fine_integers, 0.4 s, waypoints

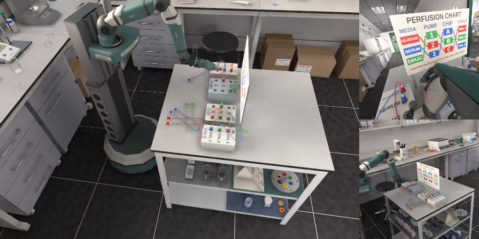R 641 255 140, 38 72 -58, 90 -43 7, 35, tips 16 12 111, 15 81 112, 6 43 75. Base. Camera 1009 -1028 1173, -30 58 -76, 91 41 -5
64130,25498,14001,-20587,-13509,-11100,3517,1557,1203,11128,1541,8101,11198,608,4339,7455,0,0,0

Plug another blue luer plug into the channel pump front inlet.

54598,19481,16482,-21311,-13257,-10506,1794,1676,2435,10621,1655,6913,10779,613,4317,7418,-9,0,3
